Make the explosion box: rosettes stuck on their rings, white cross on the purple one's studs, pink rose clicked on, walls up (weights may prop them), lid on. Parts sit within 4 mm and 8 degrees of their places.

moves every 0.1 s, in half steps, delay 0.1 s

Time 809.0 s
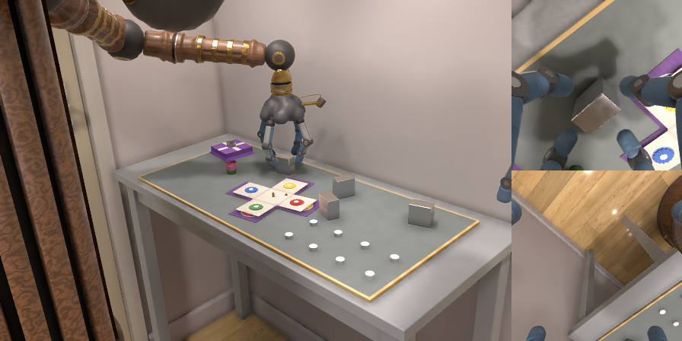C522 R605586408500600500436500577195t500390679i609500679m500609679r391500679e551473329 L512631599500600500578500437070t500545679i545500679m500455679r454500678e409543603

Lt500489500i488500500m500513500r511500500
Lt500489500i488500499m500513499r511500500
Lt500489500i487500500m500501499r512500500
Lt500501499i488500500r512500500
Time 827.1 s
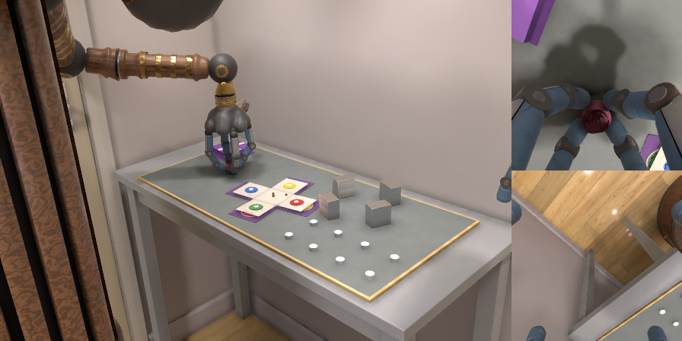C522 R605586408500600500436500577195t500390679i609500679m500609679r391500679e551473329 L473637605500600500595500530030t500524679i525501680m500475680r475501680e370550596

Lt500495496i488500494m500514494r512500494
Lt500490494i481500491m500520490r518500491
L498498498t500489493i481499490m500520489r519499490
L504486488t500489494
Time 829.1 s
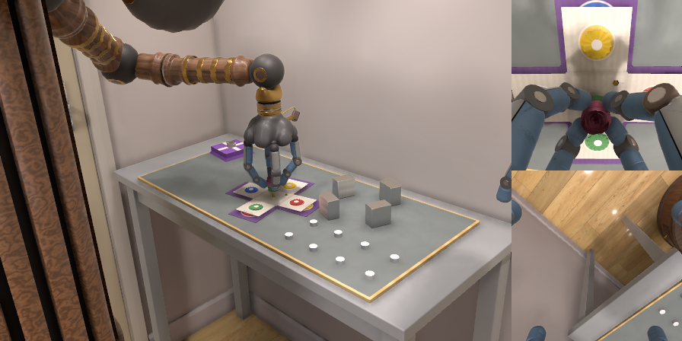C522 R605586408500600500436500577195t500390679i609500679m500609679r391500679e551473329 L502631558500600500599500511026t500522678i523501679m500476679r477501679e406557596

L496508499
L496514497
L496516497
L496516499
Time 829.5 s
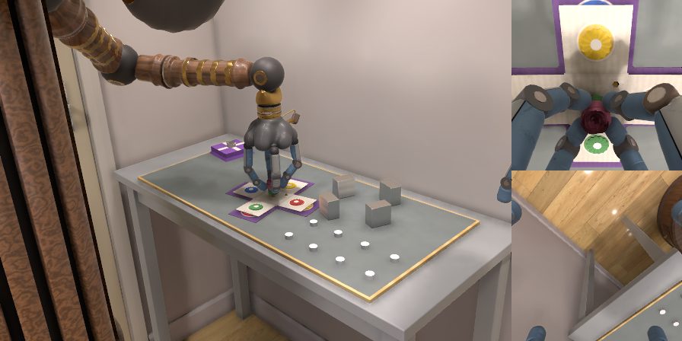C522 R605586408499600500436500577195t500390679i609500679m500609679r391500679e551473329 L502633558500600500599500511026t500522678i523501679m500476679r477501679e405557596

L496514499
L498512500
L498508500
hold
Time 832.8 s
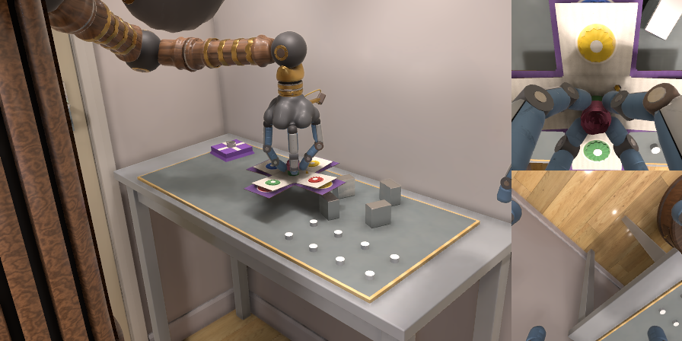C522 R605586408499600500436500577195t500390679i609500679m500609679r391500679e551473329 L518619551499600500600501493027t500522678i523501679m500476679r477501679e425549597

L588502463500528498500
L588502461500528498500e592488462
L588502463500530498500e586490457
L581504465501528496500
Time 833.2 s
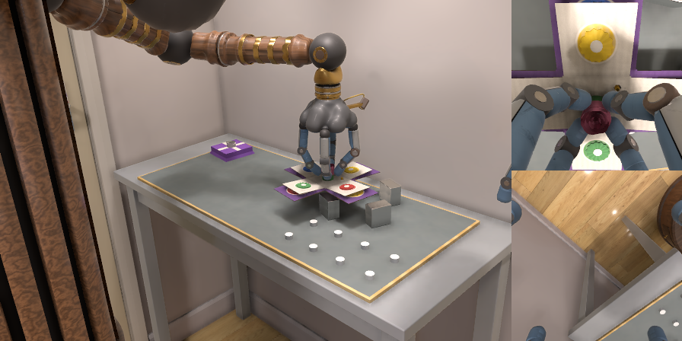C522 R605586408500600500436500577195t500390679i609500679m500609679r391500679e551473329 L538620542499600500596501471027t500522678i523501679m500476679r477501679e446545590

L562502474501520496500
L541502483500514498500
L519512492
L502522500
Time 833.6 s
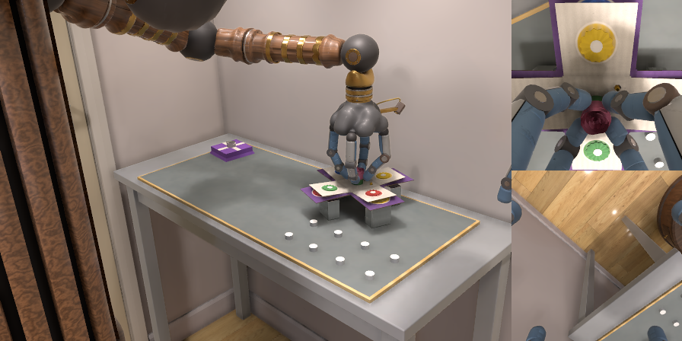C522 R605586408499600500436500577195t500390679i609500679m500609679r391500679e551473329 L553621536499600500590501456027t500522678i523501679m500476679r477501679e460542583

L496528503
L496528501
L496530499
L496536499
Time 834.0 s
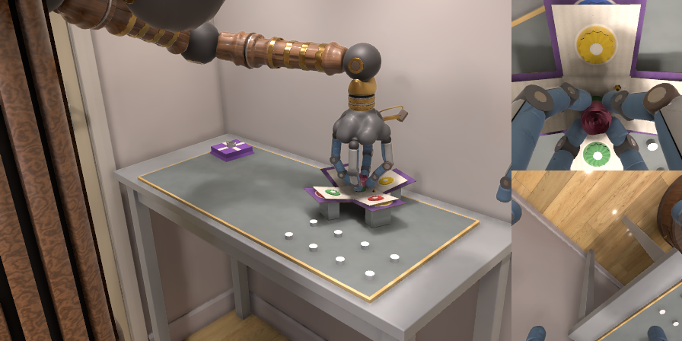C522 R605585408500600500436500577195t500390679i609500679m500609679r391500679e551473329 L554626536500600501589500455026t500522678i523501679m500476679r477501679e461544581

L498540500
L498538502
L496534501
L494528501
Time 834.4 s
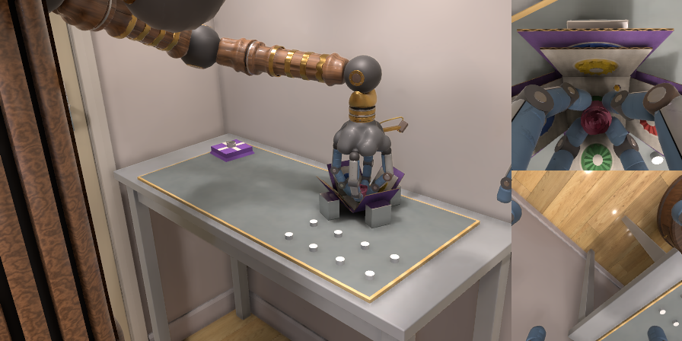C522 R605586408499600500436500577195t500390679i609500679m500609679r391500679e551473329 L554633536500600501589501455027t500522678i523501679m500476679r477501679e461547580

L494516499
L496506499
hold
hold
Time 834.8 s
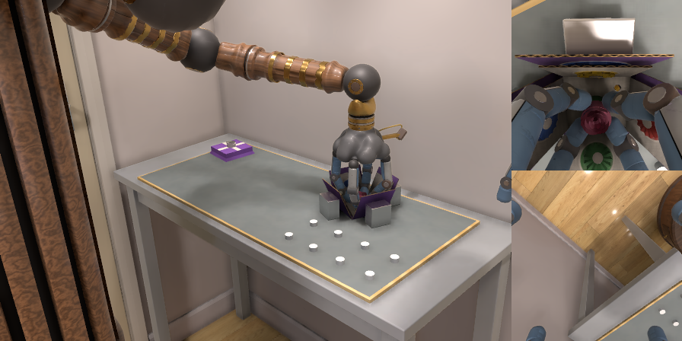C522 R605586408500600500436500577195t500390679i609500679m500609679r391500679e551473329 L554636536500600501589500455027t500523678i523501679m500476679r477501679e460549579

Lt500495498i490499496m500510496r510499496
Lt500501500i499500500m500501500r501500500
Li501500500m500499500r499500500
Lt500501500i501500500m500499500r499500500
Lt500502499i502500499m500498499r498500499
Lt500503499i502500499m500498499r497500499
Lt500506500i507499499m500494499r493499499
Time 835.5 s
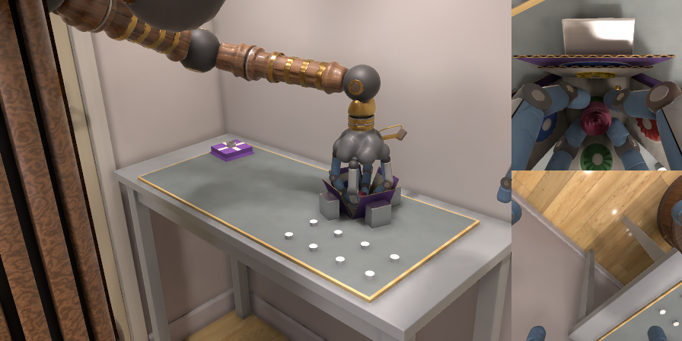C522 R605586408499600500436500577195t500390679i609500679m500609679r391500679e551473329 L554637536500600500589500455032t500525678i525501679m500473679r475501679e460549579

Lt500505501i506499500m500495500r495499500
Lm500497501
hold
L498486502
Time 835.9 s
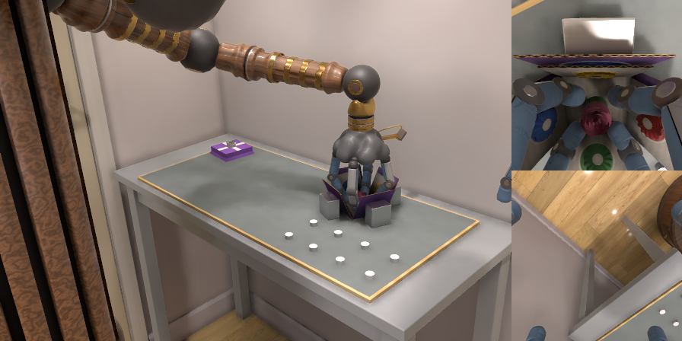C522 R605586408500600500436500577195t500390679i609500679m500609679r391500679e551473329 L554637536500600500589500455042t500530678i531501679m500469679r470500678e460549579

L498466502
L498444500
L498426498e505476511
L498426500
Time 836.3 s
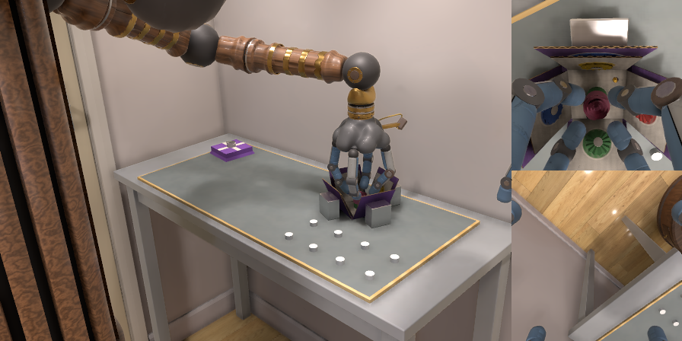C522 R605586408499600500436500577195t500390679i609500679m500609679r391500679e551473329 L554628536500600501589500455042t500530678i531500679m500469679r470500678e460546581

L496442499
L498464500
L498484500
hold
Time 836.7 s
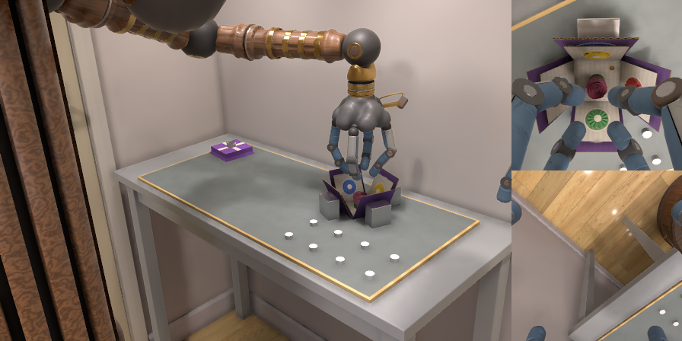C522 R605586408499600500436500577195t500390679i609500679m500609679r391500679e551473329 L554617536500600501589500455042t500530678i531500679m500469679r470500678e461541583

hold
Lt500502501r499500501
Lt500517505i516500505m500484504r483500505
Lt500549506i552500506m500448505r448500506
Lt500579494i584499494m500417494r417500494
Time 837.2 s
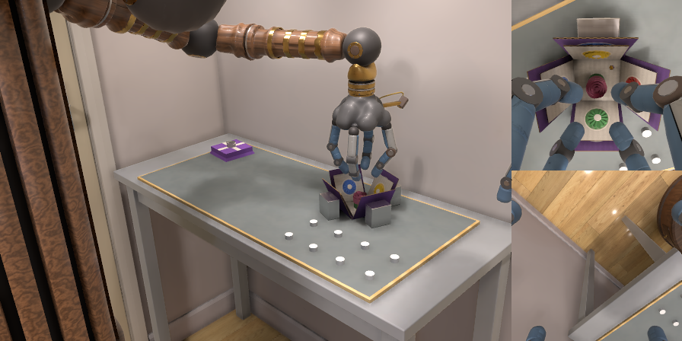C522 R605586408500600500436500577195t500390679i609500679m500609679r391500679e551473329 L554617536500600501589500455061t500541682i540501682m500460682r460500682e461541583

Lt500578481i581499483m500419483r419500483
Lt500555476i560500476m500440476r440500476
Lt500528483
Lt500512491m500486491
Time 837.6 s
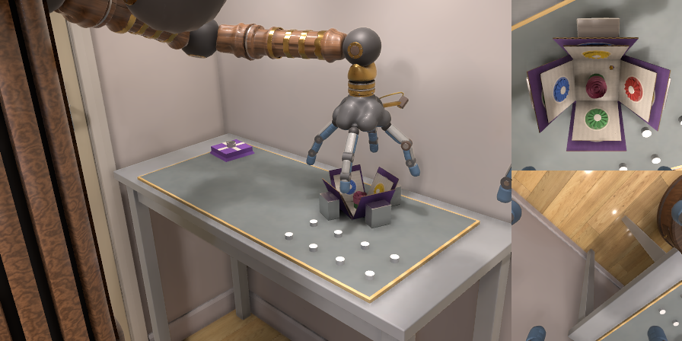C522 R605586408499600500436500577195t500390679i609500679m500609679r391500679e551473329 L554617536500600500589500455195t500626667i630500667m500370667r370500667e461541583

Lt500511492
Lt500506494
Lt500501498
L498500502500502500500t500493506i497500502m500504502r503500502
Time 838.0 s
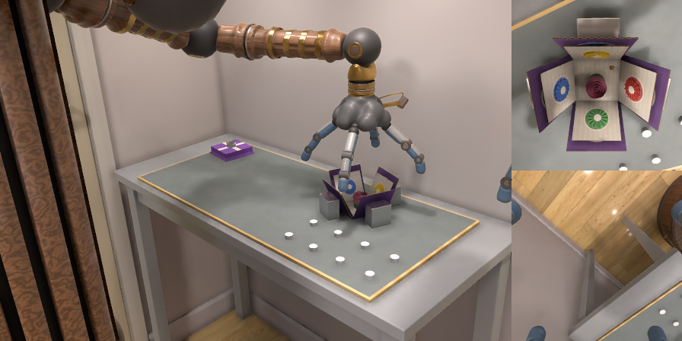C522 R605586408499600500436500577195t500390679i609500679m500609679r391500679e551473329 L554617536500600501589500455195t500636660i638500662m500362662r364500663e461541583

L498504502500512500500i490500505m500510505r506500503
L498510500500524500500i488500507m500512507
L496518497498536498500t500496503i495500502m500505502r505500502
L496524499498546498500t500496503i497500502m500503502r504500503
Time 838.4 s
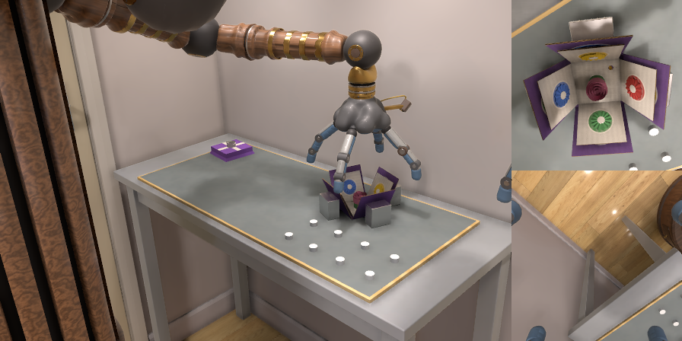C522 R605586408500600500436500577195t500390679i609500679m500609679r391500679e551473329 L554619536500600500583500444195t500630665i628500667m500371667r369500665e461540583

L496524499500550500500t500499500i498500501m500502501r501500500
L496524499500550500500t500497501i490500505m500510505r507500504
L498524500500550500500t500499501i498500501m500502501r503500502
L498526502500548500500t500497502i494500503m500505503r507500504
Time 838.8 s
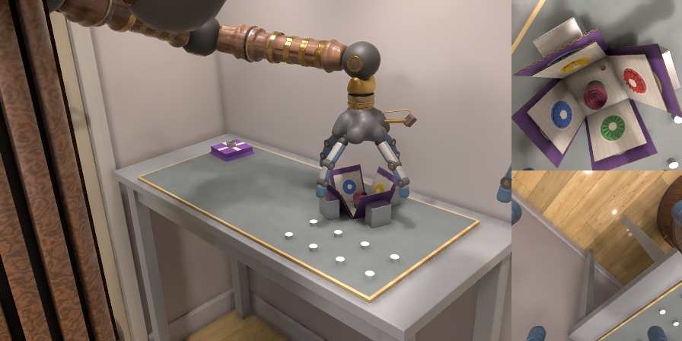C522 R605586408500600500436500577195t500390679i609500679m500609679r391500679e551473329 L554625536500600500555500416195t500626667i623500670m500377670r374500668e461540583

L498536500500538498500t500492504i488500505m500512505r513500506
L496546499500526498500t500501500i503500498m500497498r498500499e502524486
L498544500500512500500t500503499i507500497m500494497
L498534502m500491496
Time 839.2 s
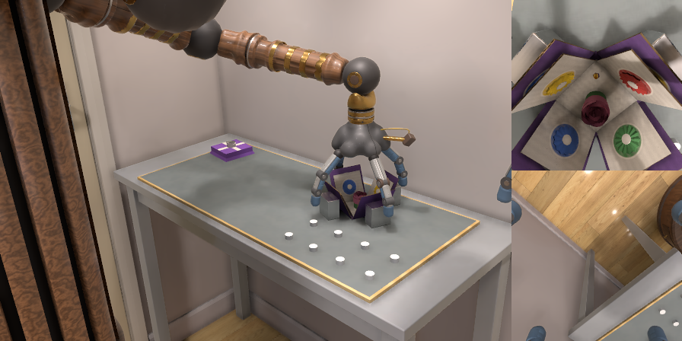C522 R605586408500600500436500577195t500390679i609500679m500609679r391500679e551473329 L554634536500600500531500405195t500623670i619500671m500381671r380500671e462541582

L496518499
L496502499500500498500
hold
hold
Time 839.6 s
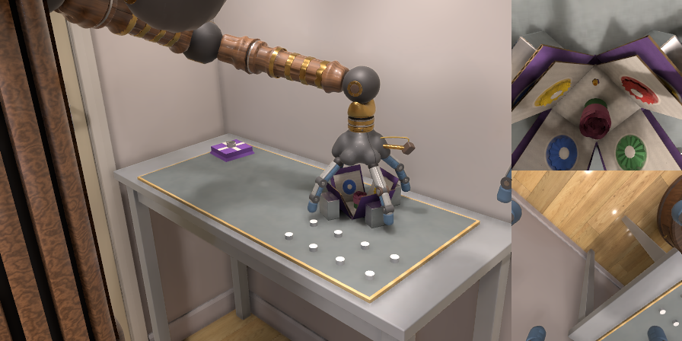C522 R605586408499600500436500577195t500390679i609500679m500609679r391500679e551473329 L554638536500600500531500405195t500626668i626500669m500375669r374500668e462544581

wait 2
Lt500511494i489500507m500510507r510500507
Lt500492506i482500508m500517508r517500508
Lt500482510i481500508m500519508r518500508
Lt500484509i485500505m500515505r516500505
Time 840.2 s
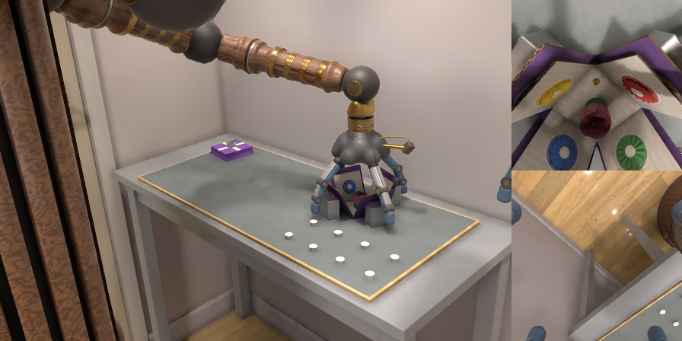C522 R605586408499600500436500577195t500390679i609500679m500609679r391500679e551473329 L554637536500600500531500405195t500626670i613500675m500386675r386500675e462544581

Lt500492504
L498500500t500496502i491500503m500509503r509499503
Lt500495502i488499504m499512504r512499505
Lt500496501i484498505m499516505r514498505
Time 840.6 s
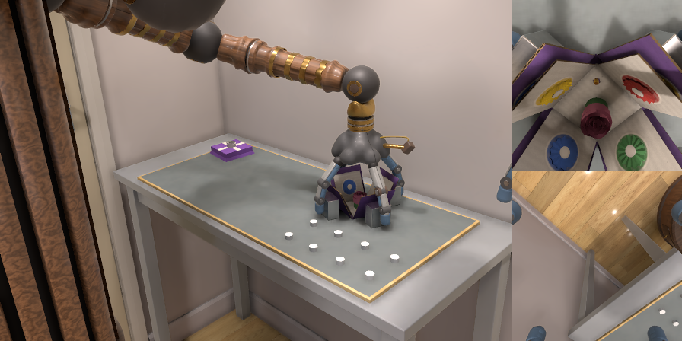C522 R605586408500600500436500577195t500390679i609500679m500609679r391500679e551473329 L554637536500600500531500405195t500613677i606500678m500394678r394500677e462544581

Lt500495501i482498505m499517505r515498505
Lt500496501i483498504m500516504r518498505
Lt500494501i484498503m501514502r517498504
Lt500493501i489499501m501508500r516498503
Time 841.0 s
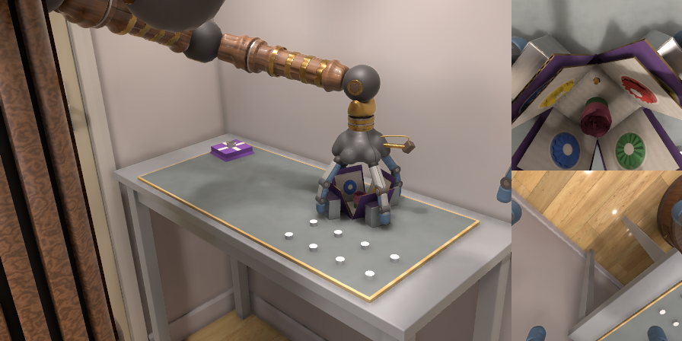C522 R605586408500600500436500577195t500390679i609500679m500609679r391500679e551473329 L554637536500600501531501405187t500609677i599500680m499402681r398500680e462543581

Lt500491502i493499501m502502499r511498502
Lt500491501i496500499m502500498r507500500
Lt500490502i497502499m501499497r504501499
Lt500489502i498503499m500498497r502503499
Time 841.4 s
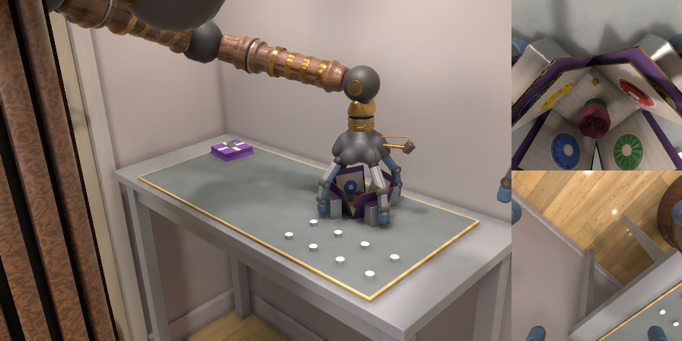C522 R605586408499600500436500577195t500390679i609500679m500609679r391500679e551473329 L554637535500600500531500405179t500602678i598498679m501404679r401498679e462544581

Lt500487502i495504499m499500498r503504499
Lt500486502i493504500m499501501r506505500
Lt500486501i491503500r508504500
Lt500487501i489502502m500502502r512503501
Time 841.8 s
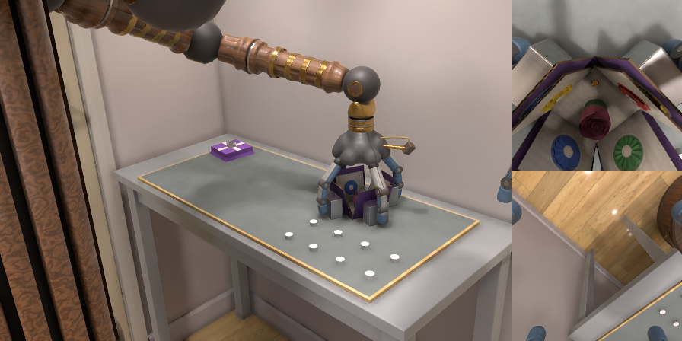C522 R605586408499600500436500577195t500390679i609500679m500609679r391500679e551473329 L554638535500600500531500405172t500595679i597502678m500404677r402502678e462544581

Lt500488500i488500503r514501502
Li490497504r515498503
Lt500497499i492495504r513495503
Lt500504499i494494503r510493503
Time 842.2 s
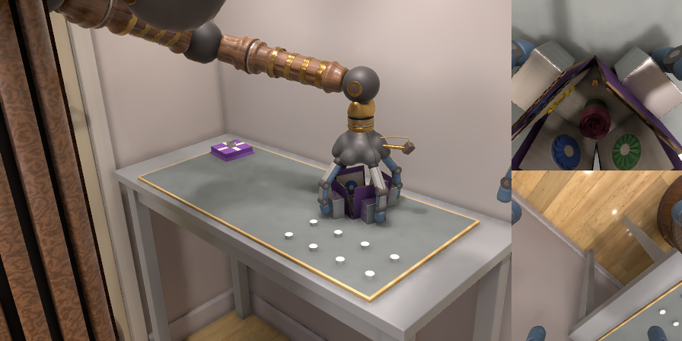C522 R605586408500600500436500577195t500390679i609500679m500609679r391500679e551473329 L554638535501600500531500405162t500586679i593502679m500405679r407502678e462544581

Lt500513499i496494502r506492503
Lt500513500i498496500r501493502
Lt500505500i500499497r496497500
Lt500491501i502504497m500507500r502503499
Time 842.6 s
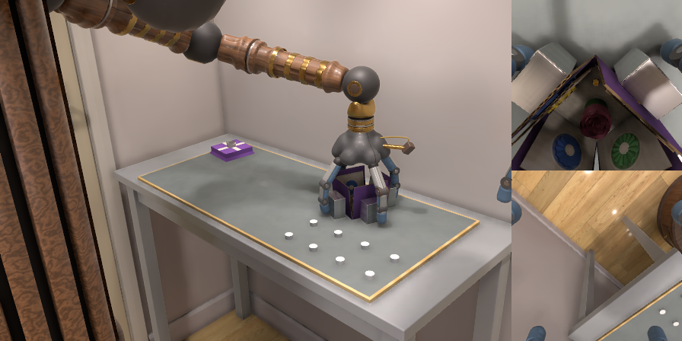C522 R605586408499600500436500577195t500390679i609500679m500609679r391500679e551473329 L554638536500600500531500405173t500598678i592496681m500405679r409494681e462544581

Li504507497r497509497
Li499508498m500506500r501507498
Lt500497500i494502500m499507500r501506498
Li494498501m499510500r505500499
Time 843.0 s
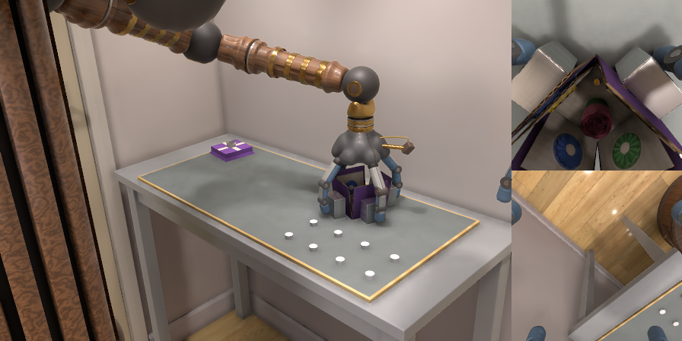C522 R605586408500600500436500577195t500390679i609500679m500609679r391500679e551473329 L554638536500600500531500405159t500588679i593503677m500409679r408502679e462544581

Li491495502m499512500r507498500
Lt500497500i488493503m499514501r510495501
Lt500495499i485492503m500513501r512493501
Lt500494498i484493502m500511501r514493501
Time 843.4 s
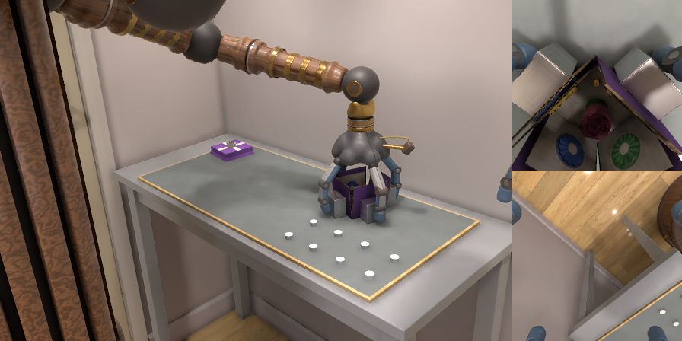C522 R605586408499600500436500577195t500390679i609500679m500609679r391500679e551473329 L554638536501600500531500405152t500587679i589499679m499415679r411500678e462544581

Lt500495499i484496501m501508502r514494502
Li486500500m501505502r513497502
Lt500497501i490504499m501501501r510500502
Lt500499503i495508499m501498500r506504502
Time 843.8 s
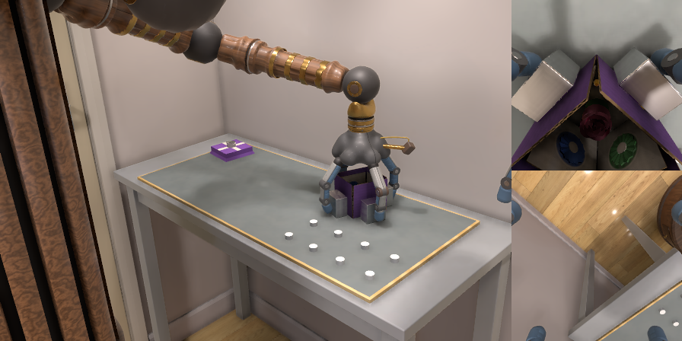C522 R605586408499600500436500577195t500390679i609500679m500609679r391500679e551473329 L554638535500600500531500405149t500585678i583496680m500416680r416497680e462544581

Lt500500503i499510498m500495498r503506500
Lt500500502i500504499m500497499r502504500
Lt500499499i499497501m500501501r501499500
Lt500499498i500496501r500497500
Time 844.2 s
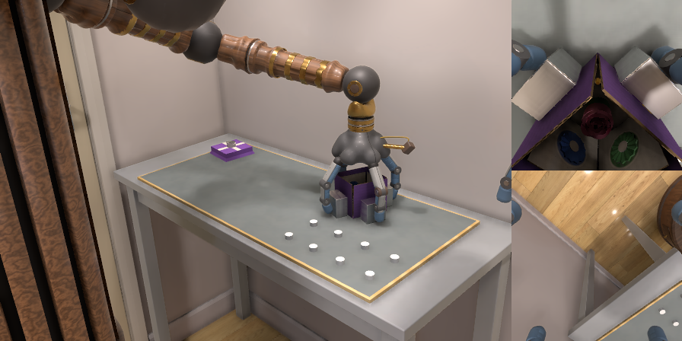C522 R605586408500600500436500577195t500390679i609500679m500609679r391500679e551473329 L554638536500600500531500405155t500587680i584503678m501413679r415501680e462544581

Lt500500498i500496501m500501501r499497500
Lt500502499i501497501m500499500r498498500
Lt500503500i502497501m500497500r497499500
Lt500507500i508499500m500492500r493500500
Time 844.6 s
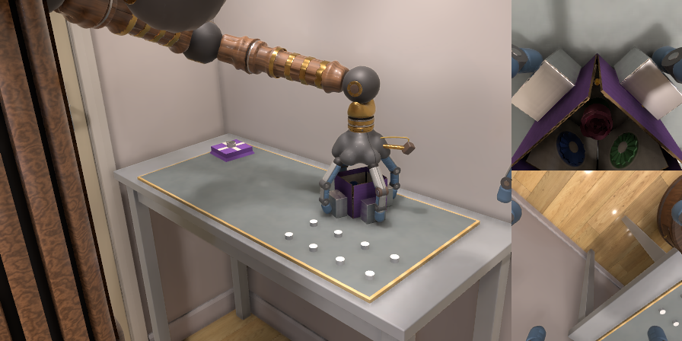C522 R605586408499600500436500577195t500390679i609500679m500609679r391500679e551473329 L554638536500600500531500405154t500588678i585498680m501414680r414498680e462544581

Lt500511500i513501499m499486499r487501499
Lt500512501i517502499m499482499r482502499
Lt500510501i515502499m499484499r484502499
Lm500492499r491501499
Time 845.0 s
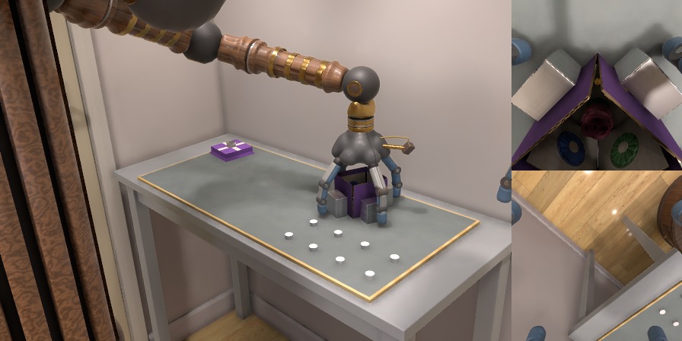C522 R605586408499600500436500577195t500390679i609500679m500609679r391500679e551473329 L554638536500600500531500405184t500601679i601499679m500397680r398499679e462544581

Lt500506500i504501500
hold
hold
hold
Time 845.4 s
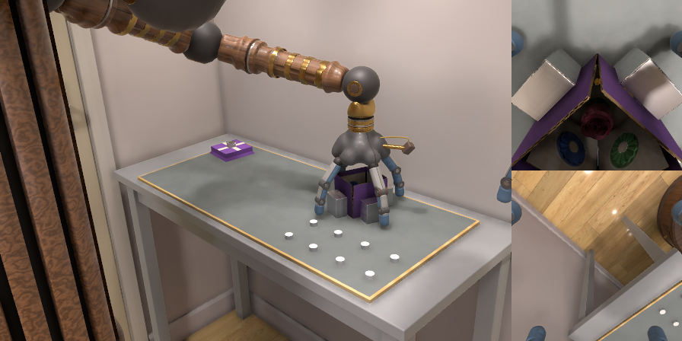C522 R605586408499600500436500577195t500390679i609500679m500609679r391500679e551473329 L554638536500600500531500405195t500608679i608500679m500392679r392499679e462544581

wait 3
L498474500t500496500i496500500m500503500r504501500
L498448500t500490500i491500500m500509500r510501500
L498428502t500488500i488500500m500511500r512500500
L496418499t500490500i489500500m500511500r511500500
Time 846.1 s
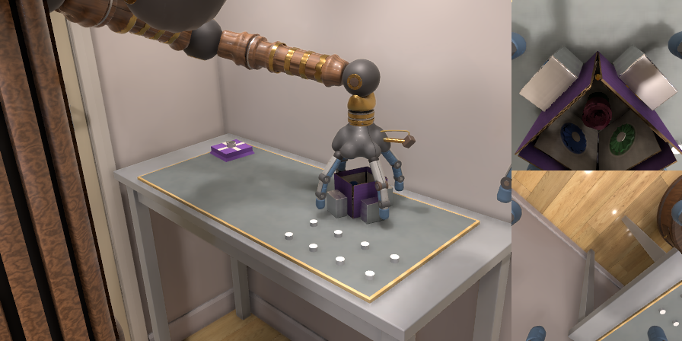C522 R605586408499600500436500577195t500390679i609500679m500609679r391500679e551473329 L554632536501600500531500405187t500604679i603500679m500397679r397500679e462541582

L493410505500498500500t500494500i489500500m500511500r511500500
L486416514500496502500t500496500i489500500m500511500r512500500e493464519
L466440542498490502500t500495500i489500500m500511500r512500500e468482530
L447468567498482502500t500493500i489500500m500511500r512500500e442494541
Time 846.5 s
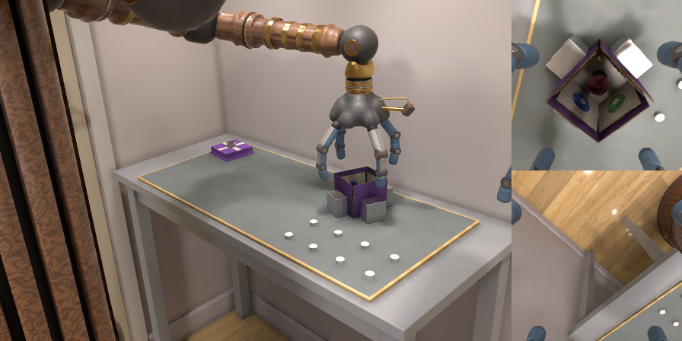C522 R605586408499600500436500577195t500390679i609500679m500609679r391500679e551473329 L553614537501600500532500405162t500593679i589500679m500411679r412500679e461532587

L436492582500478500500t500492500i489500500m500511500r512500500e428504543
L434510586500476500500t500491500i489500500m500511500r512500500
L432516586500476502500t500491500i488500500m500511500r512500500
L432514586500476502500t500491500i488500500m500511500r512500500
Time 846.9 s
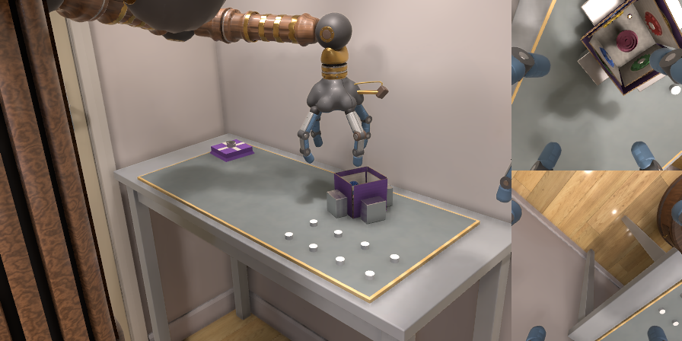C522 R605586408499600500436500577195t500390679i609500679m500609679r391500679e551473329 L540611554501600500547499412139t500583679i575500679m500424679r427500679e444532597

L432514586500476502500t500491500i488500500m500512500r512500500
L434514586500478500500t500491500i488500500m500512500r512500500e425512520
L434514586500478500500t500489500i488500500m500512500r512500500e423514516
L432516586500476502500t500488500i488500500m500513500r512500500e426512512
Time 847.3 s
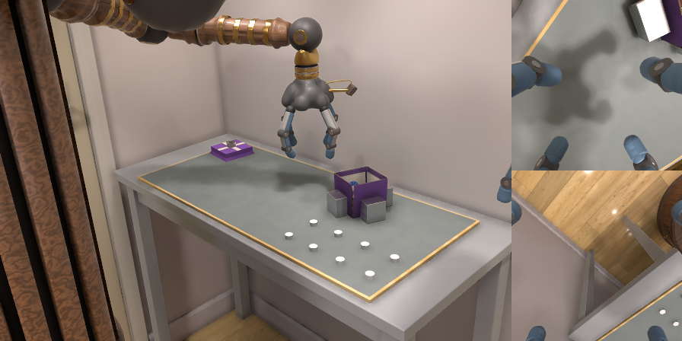C522 R605586408499600500436500577195t500390679i609500679m500609679r391500679e551473329 L526614573501600500562499422114t500572679i561500679m500438679r441500679e425534603

L432516586502476502500t500488500i487500500m500513500r512500500
L432514586502476500500t500487500i487500500m500513500r512500500
L434514586500476500500t500487500i487500500m500513500r512500500
L434514586500478500500t500487500i494500500m500506500r506500500
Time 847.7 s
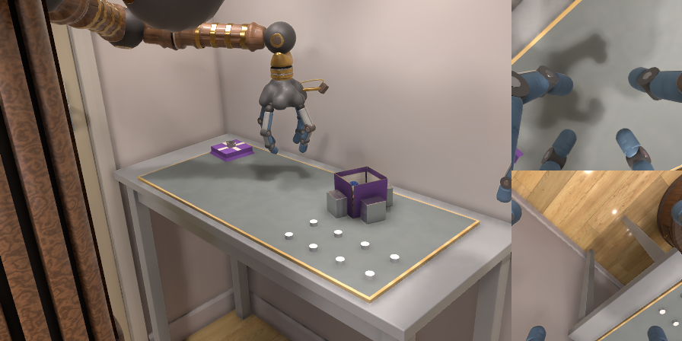C522 R605586408500600500436500577195t500390679i609500679m500609679r391500679e551473329 L511618592500600500576500434083t500556679i546500679m500453679r455500679e407535606

L432514586500478500500t500487500i495500500m500506500r504500500e439506500
L432514586502476500500t500496499i494500498m500507498r506500498e444508497
L434514586502476500500t500488495i479500492m500522492r520500492e450506495
L434514586500476500500t500495500i499500500m500501500r501500500e454502496
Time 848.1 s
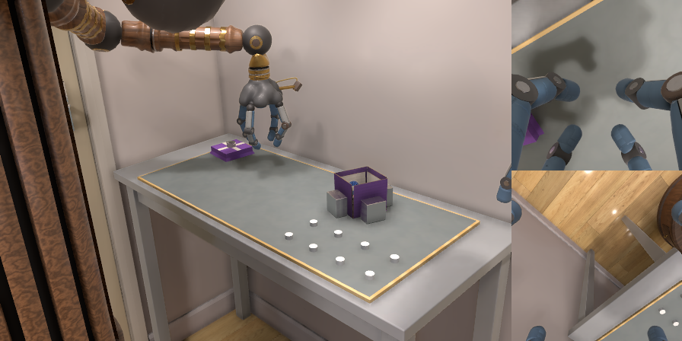C522 R605586408499600500436500577195t500390679i609500679m500609679r391500679e551473329 L496621612500600500586499449059t500541679i537500679m500463679r463500679e392536606

L434514584500478500500t500492498i492500497m500508497r507500497e458504494
L432514586502478500500t500504502i510500504m500490504r490500504
L432514586502476500500t500502501m500493502
L437512580500478500500
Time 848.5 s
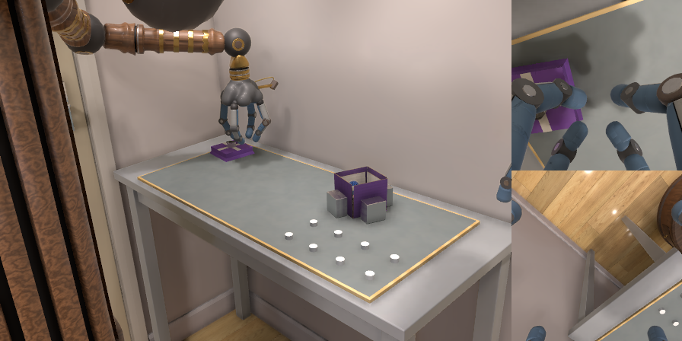C522 R605586408500600500436500577195t500390679i609500679m500609679r391500679e551473329 L482625631501600500594499465043t500534677i529500676m500471676r471500676e382537605

L451510562500484500500
L466506542502488500500
L483502520
hold
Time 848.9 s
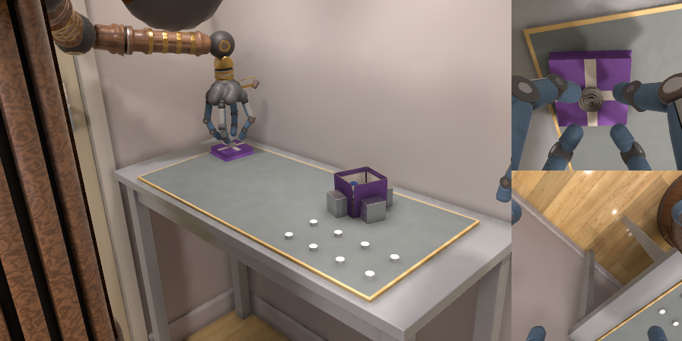C522 R605586408500600500436500577195t500390679i609500679m500609679r391500679e551473329 L471627645501600499598499478053t500537679i536500679m500464679r464500679e377537604

hold
hold
L504514499t500498500i497500500m500503500r503500500
L508528499502498502500t500495500i495500500m500505500r505500500
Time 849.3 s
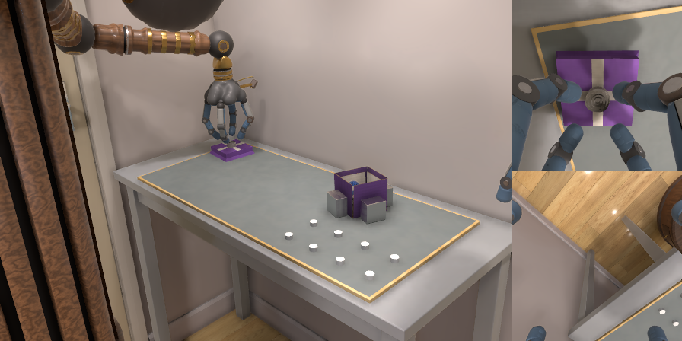C522 R605586408500600500436500577195t500390679i609500679m500609679r391500679e551473329 L470627646500600500598500479054t500537679i536500679m500464679r464500679e376537604

L506528499i494500500r505500500
L502518500500500500500t500496500i494500500m500505500r505500500
L498510498t500496500i494500500m500505500r505500500
L496502497t500496500i494500500m500505500r505500500
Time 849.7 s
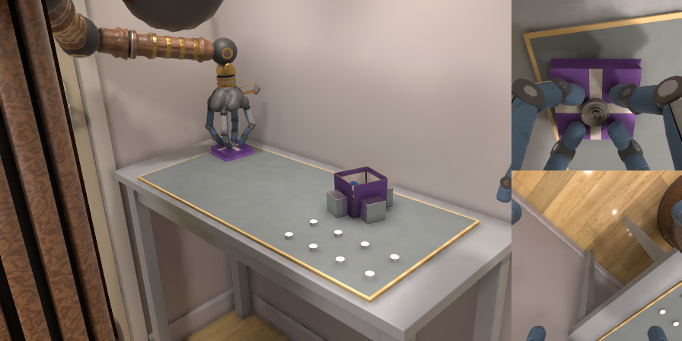C522 R605586408500600500436500577195t500390679i609500679m500609679r391500679e551473329 L472633646499600500598501480044t500532679i531500679m500469679r469500679e379539604

Lt500496500i494500500m500505500r505500500
Lt500496500i494500500m500505500r506500500
Lt500496500i494500500m500505500r506500500
Lt500495500i497500500m500505500r506500500
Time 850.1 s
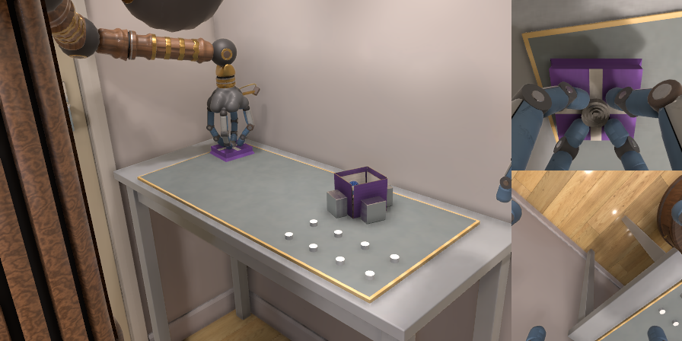C522 R605586408500600500436500577195t500390679i609500679m500609679r391500679e551473329 L472633646500600500598500480033t500527679i524500679m500474679r475500679e379539603

Lt500495500i500500499m500501499r501500499
Lt500495500i500500499m500500499
Lt500500499i495500498m500504498r504500498
Lt500497498i490500496m500510496r510500496
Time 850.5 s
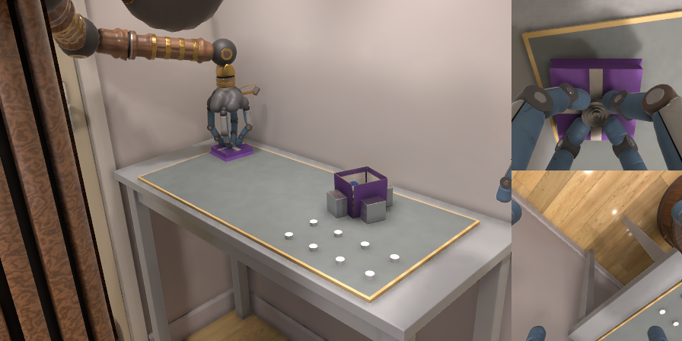C522 R605586408500600500436500577195t500390679i609500679m500609679r391500679e551473329 L472633646500600500598500480027t500521679i524500679m500475679r477500679e379539603

L500498498t500493496i484500493m500516493r515500493e504506499
L506486489t500490495i483500492m500517492r518500492e506504501
L513474478500502500500r517499492
L532470456
